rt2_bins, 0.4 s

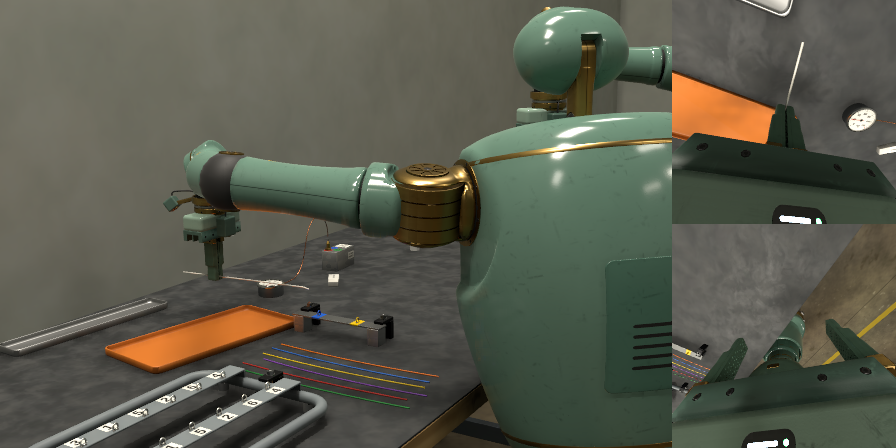R 451 -121 256, 0 0 -100, 0 -100 0, 110. L 580 499 80, 1 -1 -100, 69 -73 1, 1. Base. Camera -1025 638 491, 95 -22 -20, -23 -97 -2

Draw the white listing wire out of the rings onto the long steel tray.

0 128 128 128 128 128 128 0 129 147 128 136 132 96 254 128 128 128
